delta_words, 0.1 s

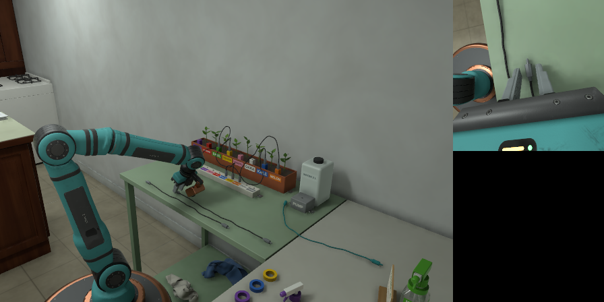R -217 790 1484, -37 87 33, 66 0 75, 27. Base. Camera 816, 0 37 93, 100 -1 0

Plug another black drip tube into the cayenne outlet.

R down 10 tipaway 0
